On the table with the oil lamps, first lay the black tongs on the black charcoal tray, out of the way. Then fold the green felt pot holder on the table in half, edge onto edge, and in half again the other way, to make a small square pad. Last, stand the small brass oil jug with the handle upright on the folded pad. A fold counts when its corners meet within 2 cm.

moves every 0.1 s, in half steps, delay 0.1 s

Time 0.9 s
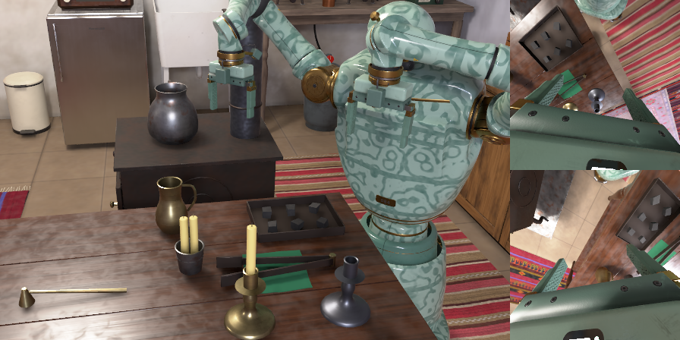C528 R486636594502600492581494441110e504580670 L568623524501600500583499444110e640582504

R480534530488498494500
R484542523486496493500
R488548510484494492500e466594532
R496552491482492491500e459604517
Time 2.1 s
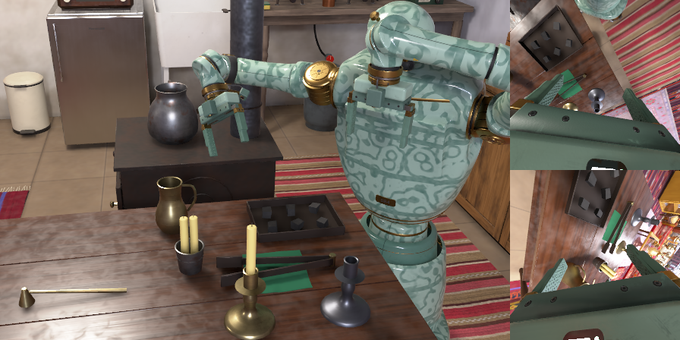C528 R490646558528571436560435454110e481630659 L568623524501600500583499444110e640582504

R594456393495502466500e476494404
R599484423510492476500e485474404
R594508450523486487500e492464415
R583524471530484498500e499454425
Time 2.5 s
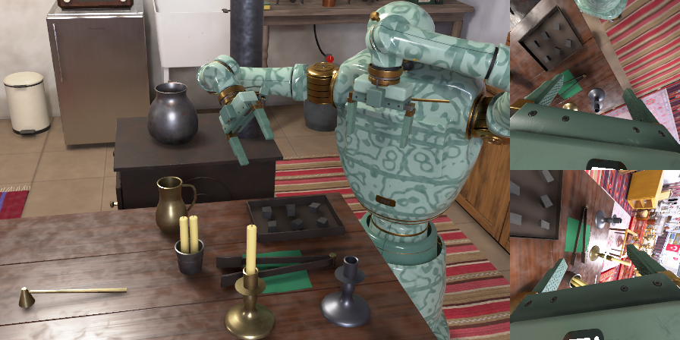C528 R506639538541563434546423455110e477627642 L568622524501600500583499444110e640581504

R569532484535486507500e505442435
R555534495536490512500e511434445
R538532501534494518500e517434450
R519528507532500521500e520432461
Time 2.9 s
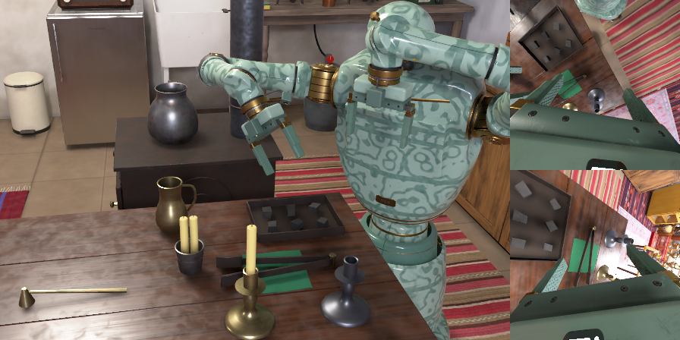C528 R521645533545578456553437442110e478614625 L568623524501600500583499444110e640581504

R503522511531504523500e526430471
R491516513530506525500e527434478
R481510515526510525500e529440483
R474506516523512525500e529446488
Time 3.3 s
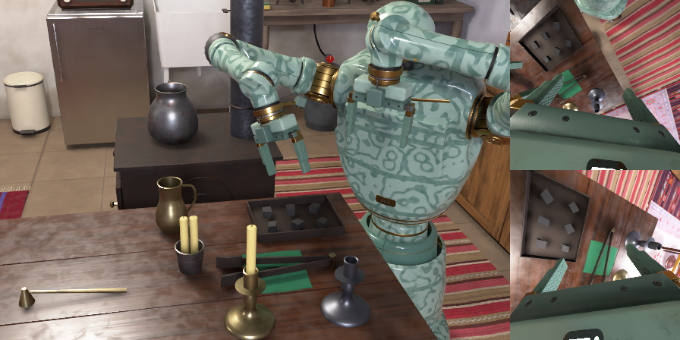C528 R522650535531592476559461429110e484598617 L568622524501600500583499444110e640581504

R469502516519512524500e527452496
R469496516516512522500e526456502
R469492516512512520500e522464505
R475490514510512516500e518472505
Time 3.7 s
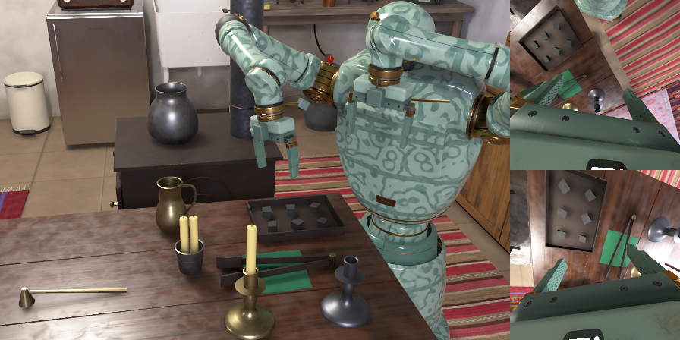C528 R514650539511599489557484419110e493583614 L568623524501600500583499444110e640582504

R480492512507510513500e511482506
R486496509504506509500e504492505
R493498505502504505500
R499498502501502503500
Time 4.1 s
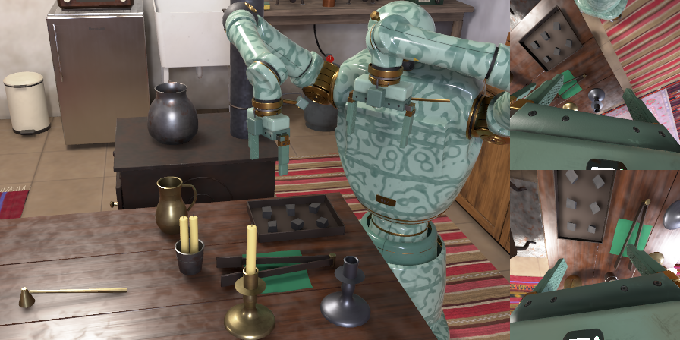C528 R510648541503600493552492415110e496579615 L568622524501600500583499444110e640581504

hold
hold
hold
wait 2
R506502501
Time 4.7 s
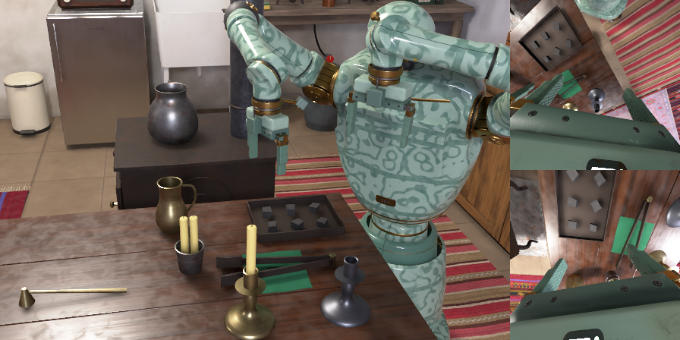C528 R509648542502600493552493415110e497578615 L568622524501600500583499444110e640581504

hold
hold
hold
R510514476502508501494e490524477
R517528450504516500488e491540444
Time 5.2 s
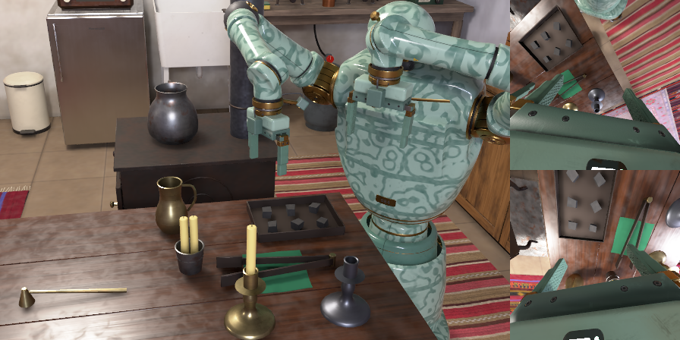C528 R510648542502600493552493415110e497578614 L568622524501600500583499444110e640581504

R524540427504520500500e493556422
R525546416502520501494e500564414
R528550411502520501500e515560411
R529550409502518501494e522568410
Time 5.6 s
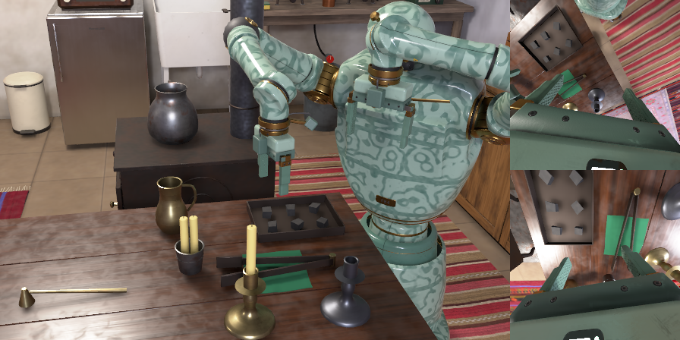C528 R514657525501600496538496408092e499590593 L568622524501600500583499444110e640581504

R530550412502518501500
R527548417502520501494
R523538431502520501500e539554437
R517528446502518501500e528556454
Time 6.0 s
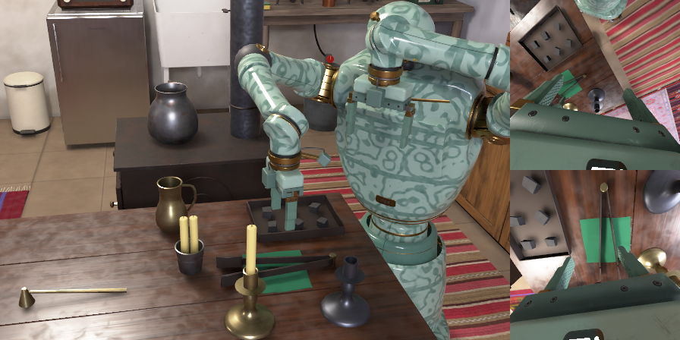C528 R519667507500600500525499403080e509601576 L568622524501600500583499444110e640581504

R509516471502512501500
R505506491
R503500499
R502500501497500501500
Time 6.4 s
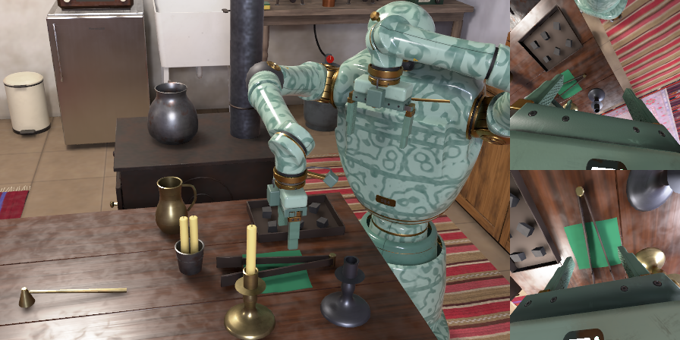C528 R520670502500600501518501402080e512605572 L568622524501600500583499444110e640581504

hold
hold
R500522500
R497546501
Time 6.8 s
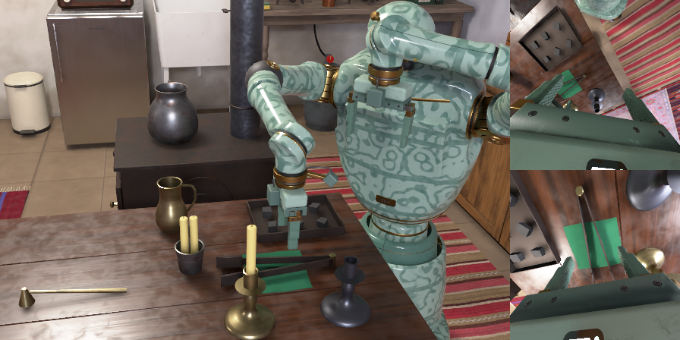C528 R520670502500600500518500402080e511605572 L568623524501600500583499444110e640581504

R495564502
R496570503
R501564503500498500500
R501554503
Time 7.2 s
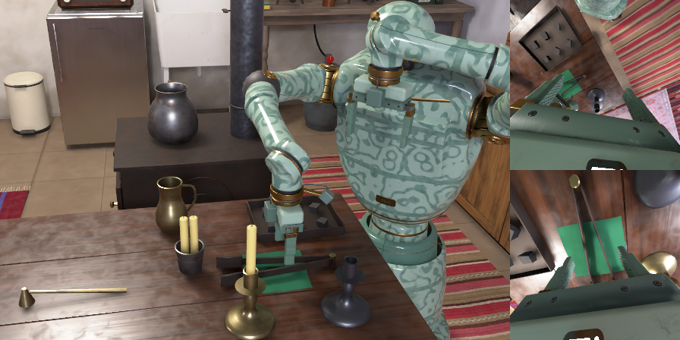C528 R519684502500600500518500402080e510614571 L568623524501600500583499444110e640581504

R502542501
R502528501
R504514502
hold
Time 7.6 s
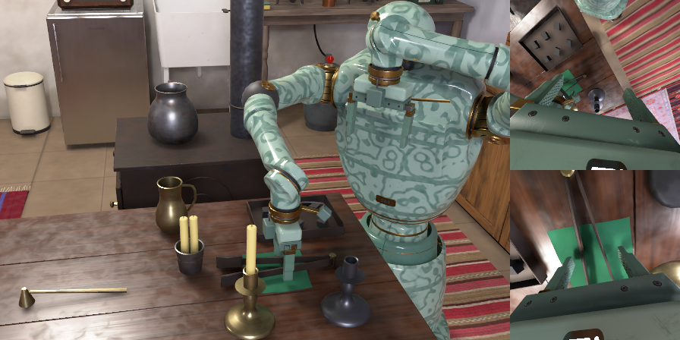C528 R519692502500600501519500402080e509618570 L568622524501600500583499444110e640581504

hold
R503500499500500500496
hold
R504500502500500500496
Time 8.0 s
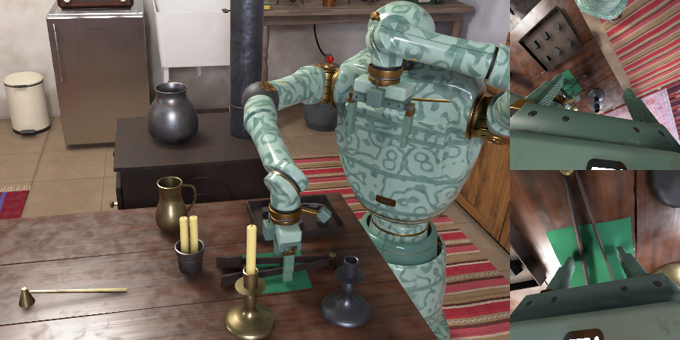C528 R519692502500600500519500402076e510618570 L568622524501600500583499444110e640581504

R504500502
R502500501499500502496
hold
R502500501500500500496
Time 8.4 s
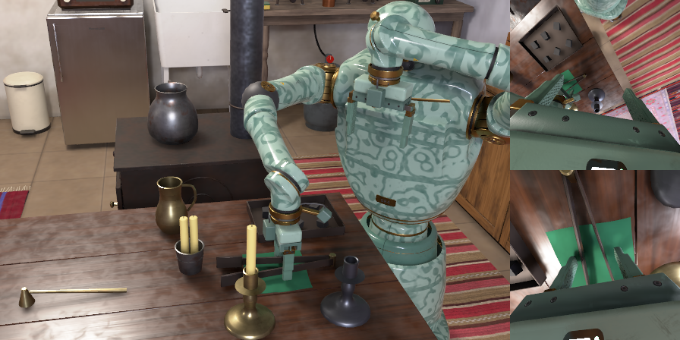C528 R519692502500600500519500402068e509618570 L568622524501600500583499444110e640581504

hold
R504502500500500500496
hold
R502500501500500500496
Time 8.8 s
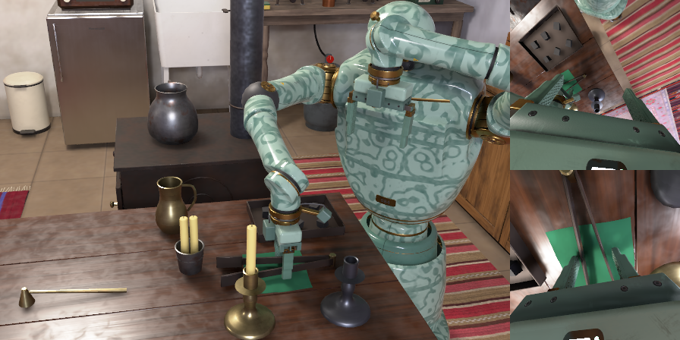C528 R519692502500600500519500402060e509618570 L568622524501600500583499444110e640581504

hold
R502500501500500500496
hold
R504500500500500500496
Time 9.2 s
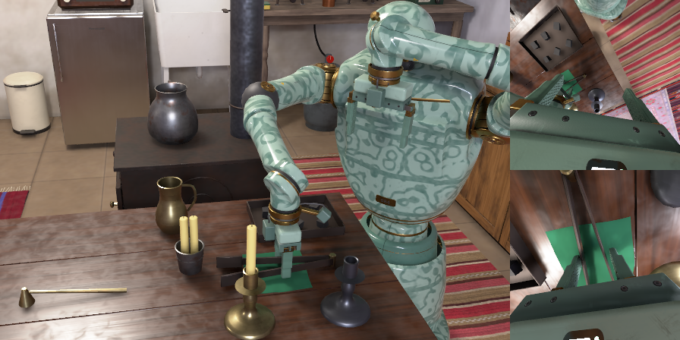C528 R519692502500600500519500402052e509618570 L568622524501600500583499444110e640581504

hold
R502500501500500500496
hold
R502502501499500502496
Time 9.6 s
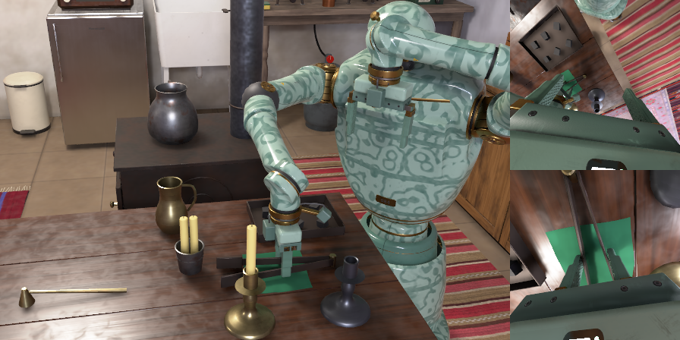C528 R519692502500600500519500402045e509618570 L568622524501600500583499444110e640581504

hold
R504500502500500500496
hold
R504500502500500500496
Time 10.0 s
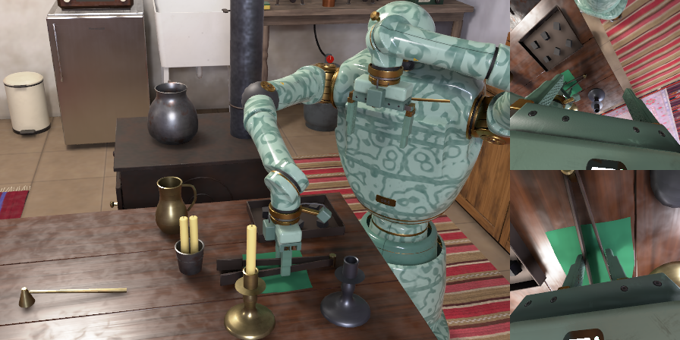C528 R519692502500600500519500402038e509618571 L568623524501600500583499444110e640581504

hold
R502500501500500500496
hold
R502500501500500500496
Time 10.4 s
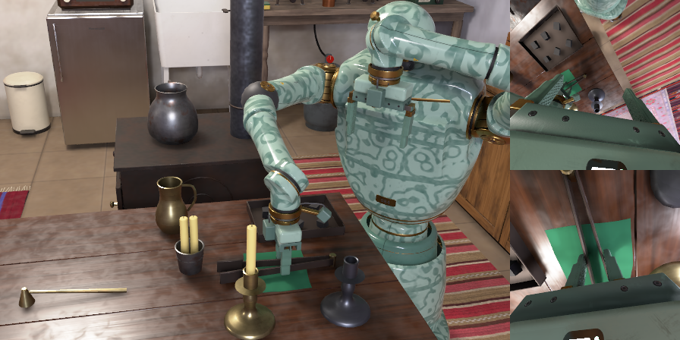C528 R519692502500600500519500402032e509618571 L568622524501600500583499444110e640581504

hold
R504502502500500500496
hold
R504500502500500500496
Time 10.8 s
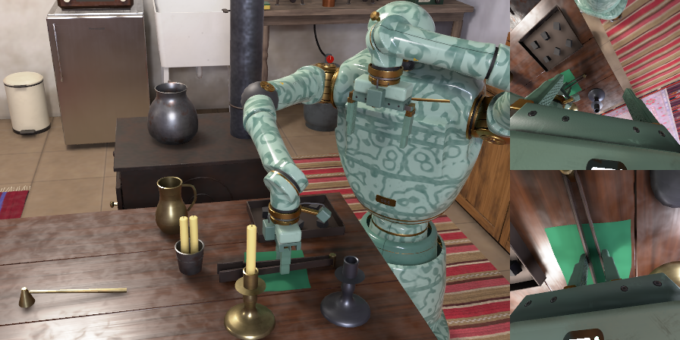C528 R519692502500600500519500402026e509618571 L568622524501600500583499444110e640581504

hold
R503500499500500500496
hold
R504502502502500501496
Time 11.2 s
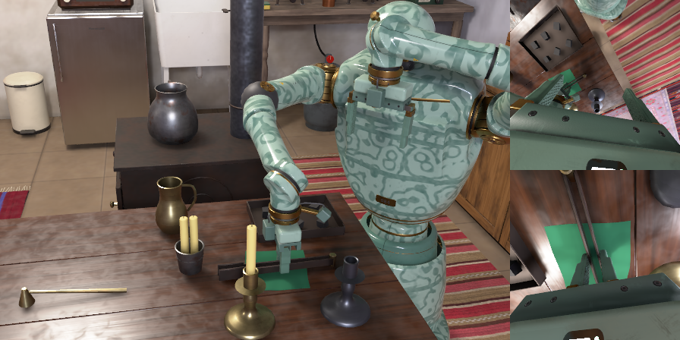C528 R519692502501600500519500402020e509618571 L568623524501600500583499444110e640581504

hold
R502500501499500502496
hold
R502502501500500500496
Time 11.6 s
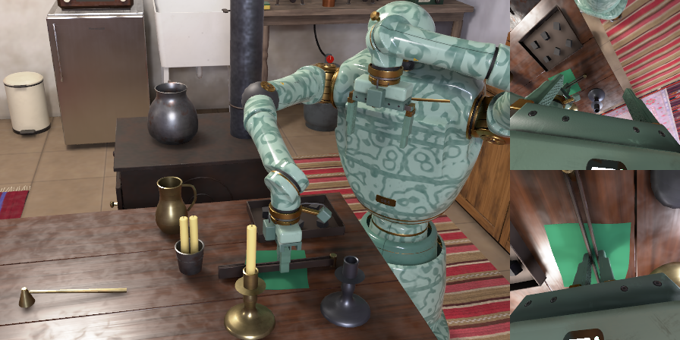C528 R519692502500600500519500402014e509618570 L568622524501600500583499444110e640581504

hold
R504500500500500500497
hold
R504500502500502500497
hold
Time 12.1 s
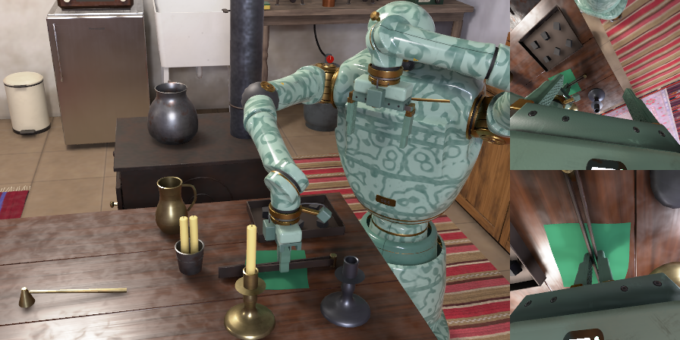C528 R519692502500600500519500402012e509618570 L568623524501600500583499444110e640581504

R502500501500500500500
hold
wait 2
R504476502
R504450505e493470510
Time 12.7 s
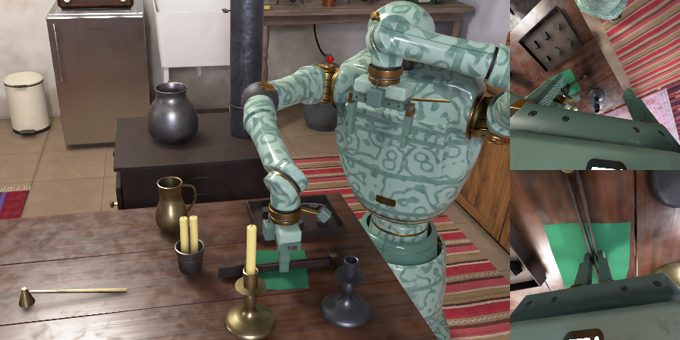C528 R519692502500600500518500402012e509617571 L568623524501600500583499444110e640581504

R507432522
R512428542
R518446570
R525472594
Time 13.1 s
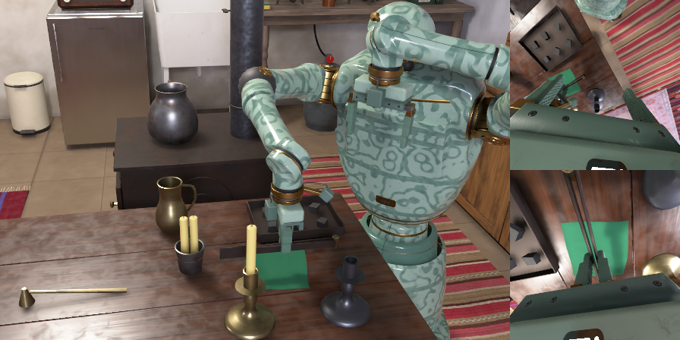C528 R520679506500600500518500402012e506608575 L568622524501600500583499444110e640582504

R529490605502498501500
R528496607
R529500610
R530502608
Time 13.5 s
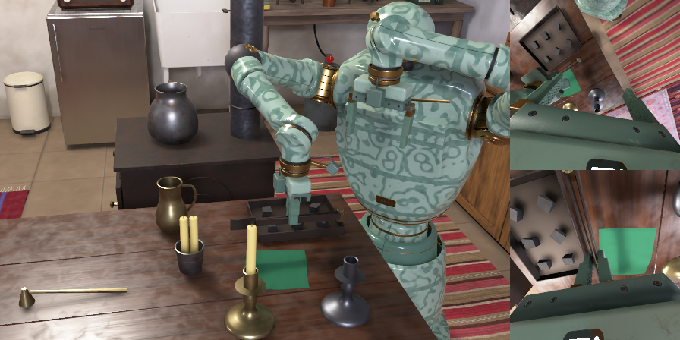C528 R526675530500600500519500402012e496597592 L568623524501600500583499444110e640582504

R528510602
R525520594
R519536568
R514548539
